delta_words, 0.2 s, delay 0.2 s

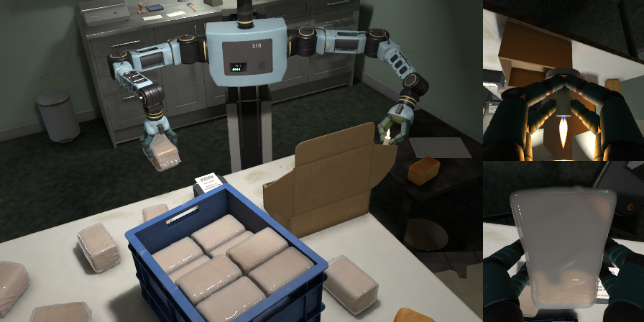R -344 872 1373, -4 100 7, 85 0 52, 74, tips 19 -43 131, 19 47 131, -19 47 131, -19 -46 131. L 459 857 1319, -48 68 -55, 75 0 -66, 0, tips 18 8 129, 19 -6 127, -19 -15 130, -19 15 131. Base. Camera 1064, -3 57 82, 100 6 0

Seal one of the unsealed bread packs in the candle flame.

R up 1 close 15t500504500i500495500m500494500r500504500 L right 0t500499500i500501499m500512496r500489496 B503482494
